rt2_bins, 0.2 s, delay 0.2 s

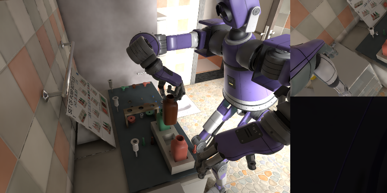R 448 71 1099, -1 0 -100, -86 51 0, 26, tips 16 25 124, 24 66 125, 7 66 126, -10 43 56. L 492 394 1123, 0 0 -100, -89 46 0, 96, tips 15 12 123, 21 -106 124, 4 -106 125, -13 -107 122. Base. Camera 744 548 1497, -30 -76 -57, -92 40 -5

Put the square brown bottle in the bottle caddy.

0 128 130 107 128 128 131 225 128 128 128 128 128 128 128 128 128 128 128 128 128 128 128 128 128 128 0 128 128 128 128 128 128 128 128 128 128 128 128 128 128 128
